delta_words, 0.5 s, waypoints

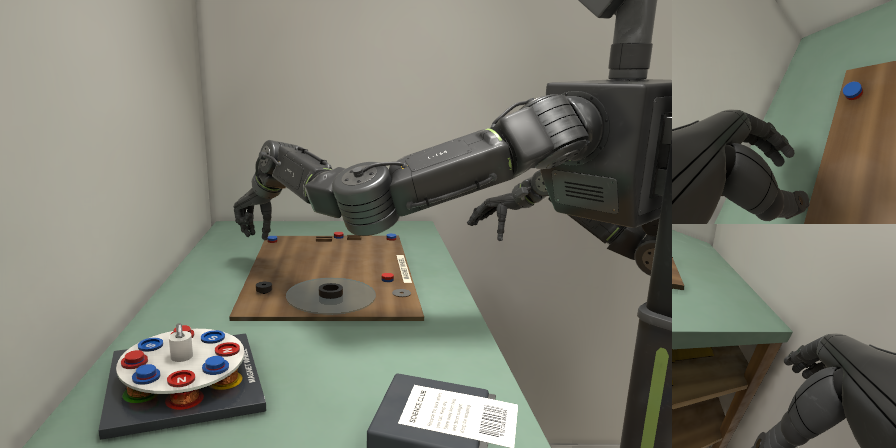R 387 417 1405, -35 94 -3, -58 -20 79, 81, tips 13 -10 103, 18 89 104, 3 90 105, -11 90 102, -24 88 86. L -177 357 1188, 1 100 0, 76 0 -64, 34, tips 12 -16 105, 20 -63 106, 5 -62 105, -8 -34 55, -18 -33 50. Base. Camera 430, 0 27 96, 100 1 0

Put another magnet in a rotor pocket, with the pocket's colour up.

R right 0 tipaway 0 L right 17 down 16 away 132 cw 11 open 1t500501500i500500500m500499500r500500499l500500500 B500500500
